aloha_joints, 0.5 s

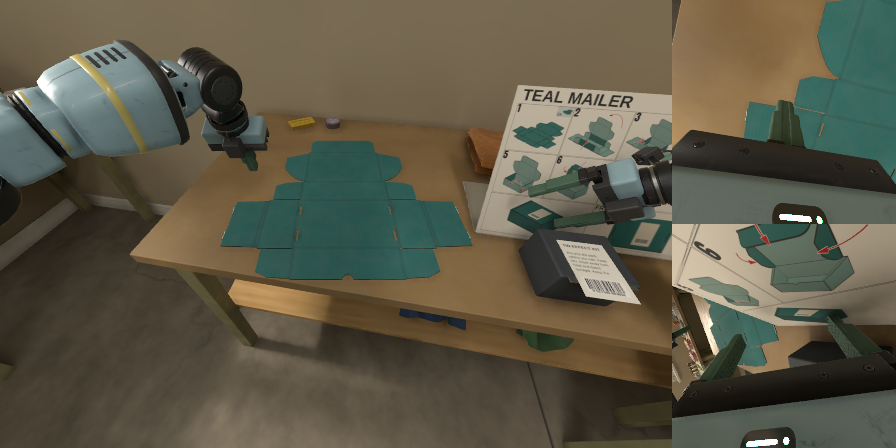R joints 80 69 -36 86 106 -71 21, 580 -425 95, 39 55 -74, -11 -77 -63, 110. L joints 130 26 -96 66 84 -75 42, 712 194 104, 31 0 -95, 1 -100 0, 0. Torso joints 299. Base. Head 0 48. Camera 225 0 438, 67 0 -74, 0 -100 0
[2.267, 0.448, -1.675, 1.152, 1.474, -1.315, 0.734, 0.00, 1.392, 1.208, -0.621, 1.509, 1.843, -1.244, 0.368, 1.00, 0.299, 0.000, 0.000, 0.000, 0.001, 0.836]

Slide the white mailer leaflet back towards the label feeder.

[2.268, 0.448, -1.674, 1.151, 1.475, -1.316, 0.733, 0.00, 1.712, 0.888, -0.961, 1.335, 1.577, -1.333, 0.496, 1.00, 0.299, 0.000, 0.000, 0.000, 0.001, 0.836]
